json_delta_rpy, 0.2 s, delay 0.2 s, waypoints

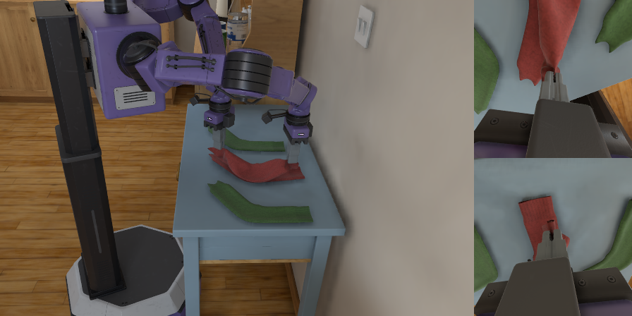R 462 -335 820, 0 0 -100, -29 -96 0, 4. L 289 -177 820, 0 1 -100, -88 -47 0, 2. Base. Camera -153 -1174 1440, 39 76 -52, 90 -43 4

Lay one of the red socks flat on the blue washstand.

{"right": {"position": {"x": 12.5, "y": 8.1, "z": -37.2}, "rotation": {"roll": -1.4, "pitch": -3.1, "yaw": -0.4}, "grip": 0.07}, "left": {"position": {"x": 11.9, "y": 11.3, "z": -37.1}, "rotation": {"roll": -0.4, "pitch": -0.2, "yaw": -2.9}, "grip": 0.00}, "base": {"forward": 0.0, "left": 0.0, "turn_left": 0.1}}
